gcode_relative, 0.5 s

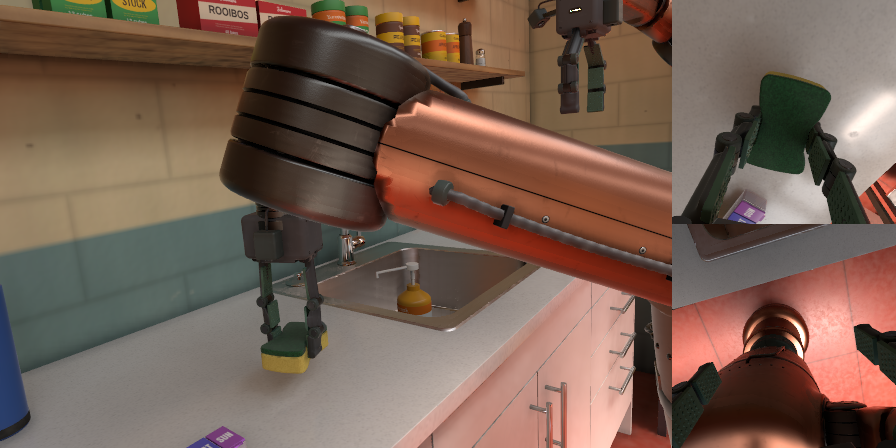R 363 -165 1260, 0 0 -100, 0 -100 0, 138. L 620 286 981, 0 0 -100, -94 -34 0, 48. Camera 140 706 1252, 66 -73 -18, -75 -66 -8

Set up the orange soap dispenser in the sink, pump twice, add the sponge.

T2 G91 G1 X3.5 Y-25.7 Z0.5 A0.0 B0.0 C0.0 S45.9
